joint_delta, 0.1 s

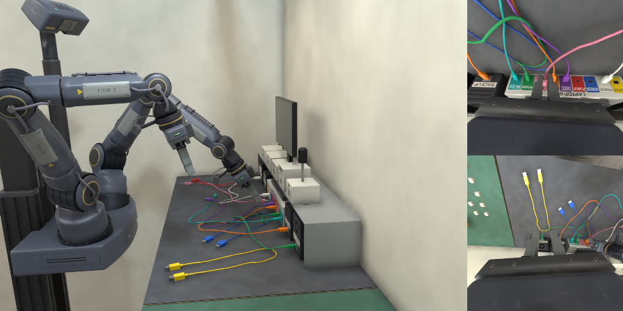R joints -66 -15 -56 102 -32 73 0, 398 -309 275, 30 6 -95, -21 98 0, 24. L joints -42 55 -31 86 -9 21 24, 618 15 69, 52 -5 -85, 9 100 0, 9. Torso joints 455. Base. Camera 447 -1293 521, 7 97 -22, 100 -8 -4

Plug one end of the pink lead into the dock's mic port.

R500500500500500500500500 L483568474450522505562491 B500500500
